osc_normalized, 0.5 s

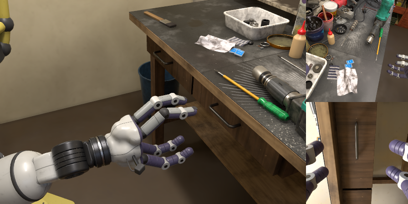R 725 30 40, 85 53 -1, 0 0 -100, 127, tips 30 -77 235, 29 76 235, -29 76 235, -29 -75 235. L 763 430 500, 61 -58 -54, -64 -77 10, 202, tips 29 117 235, 29 -117 234, -29 -117 234, -29 117 234. Camera 746 -675 619, -13 81 -57, 99 15 -1

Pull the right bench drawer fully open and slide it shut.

[-0.056, -0.034, -0.001, 0.000, 0.000, 0.000, -1.00, 0.001, -0.173, 0.003, 0.000, 0.168, 0.001, 0.000, 0.173, 0.001, 0.000, -0.171, 0.001, 0.000, -0.001, 0.000, 0.000, 0.000, 0.000, -1.00, 0.000, 0.000, 0.000, 0.000, 0.000, 0.000, 0.000, 0.000, 0.000, 0.000, 0.000, 0.000]
